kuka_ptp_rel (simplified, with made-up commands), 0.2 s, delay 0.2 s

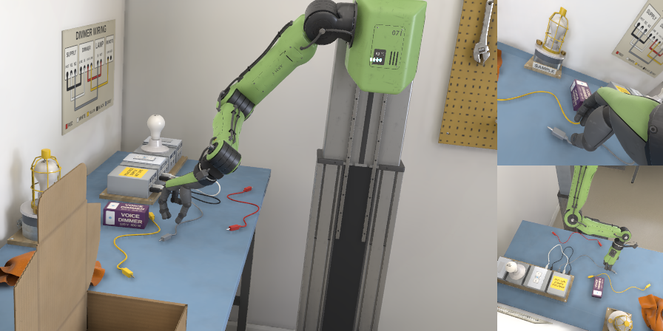R joints -18 40 98 -97 125, 272 -506 57, 6 -13 -99, -44 -89 9, 22, tips 15 28 124, 23 65 126, 7 65 126, -10 40 66. Torso joints 833. Base. Camera 1822 -226 701, -95 -6 -30, -9 99 9

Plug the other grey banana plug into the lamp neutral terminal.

PTP_REL {A1 3.26, A2 -1.56, A3 -5.34, A4 2.82, A5 -1.95}
GRIP(21.7)
